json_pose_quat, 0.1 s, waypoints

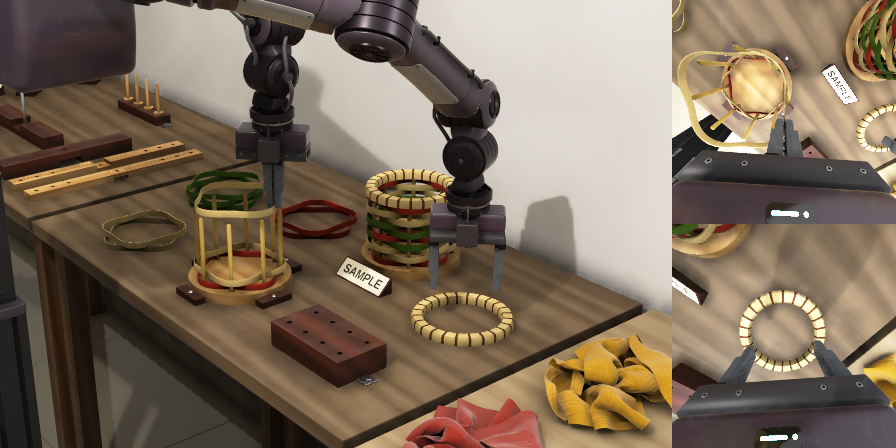R 540 -340 70, 0 0 -100, 71 -71 0, 84. L 375 -71 164, 0 0 -100, 69 -72 0, 2. Base. Camera -565 -1444 821, 56 73 -39, 79 -61 -1
{"right": {"position": [0.540, -0.340, 0.070], "rotation": [0.002, 0.924, 0.382, 0.001], "gripper": 0.084}, "left": {"position": [0.375, -0.071, 0.164], "rotation": [0.000, -0.928, -0.374, 0.000], "gripper": 0.002}, "base": [0.000, 0.000, 0.000]}

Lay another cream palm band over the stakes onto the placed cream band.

{"left": {"position": [0.371, -0.069, 0.153], "rotation": [-0.001, -0.929, -0.369, -0.001], "gripper": 0.000}}
